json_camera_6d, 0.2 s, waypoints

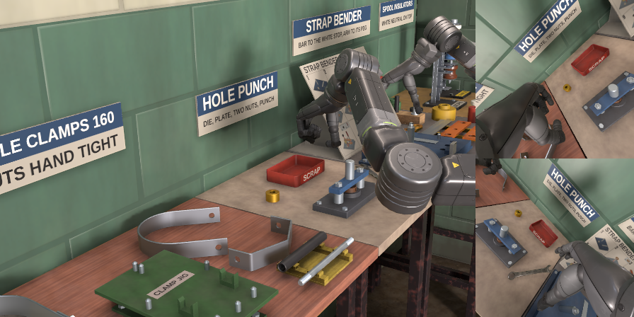R 422 -134 1560, 4 95 32, -92 -9 37, 96, tips 15 -12 123, 21 106 124, 4 106 125, -13 107 122, -28 104 102. L 189 -27 1346, 4 95 32, 71 20 -67, 20, tips 17 -22 106, 17 -70 108, 6 -44 74, -10 -40 66, -22 -39 60. Base. Camera 606, -4 -94 -33
{"right": {"position": [0.422, -0.134, 1.560], "rotation": [-0.382, 0.315, -0.869, -0.923, -0.087, 0.374], "gripper": 0.096, "thumb": [0.015, -0.012, 0.123], "index": [0.021, 0.106, 0.124], "middle": [0.004, 0.106, 0.125], "ring": [-0.013, 0.107, 0.122], "little": [-0.028, 0.104, 0.102]}, "left": {"position": [0.189, -0.027, 1.346], "rotation": [0.702, -0.258, 0.664, 0.711, 0.201, -0.674], "gripper": 0.020, "thumb": [0.017, -0.022, 0.106], "index": [0.017, -0.070, 0.108], "middle": [0.006, -0.044, 0.074], "ring": [-0.010, -0.040, 0.066], "little": [-0.022, -0.039, 0.060]}, "base": [0.000, 0.000, 0.000]}

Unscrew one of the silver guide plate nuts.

{"right": {"position": [0.422, -0.134, 1.560], "rotation": [-0.381, 0.315, -0.869, -0.923, -0.088, 0.374], "gripper": 0.096, "thumb": [0.015, -0.012, 0.123], "index": [0.021, 0.106, 0.124], "middle": [0.004, 0.106, 0.125], "ring": [-0.013, 0.107, 0.122], "little": [-0.028, 0.104, 0.102]}, "left": {"position": [0.205, -0.017, 1.369], "rotation": [0.805, -0.223, 0.550, 0.592, 0.238, -0.770], "gripper": 0.017, "thumb": [0.017, -0.022, 0.107], "index": [0.018, -0.066, 0.108], "middle": [0.006, -0.044, 0.074], "ring": [-0.010, -0.040, 0.066], "little": [-0.022, -0.039, 0.060]}, "base": [0.000, 0.000, 0.000]}
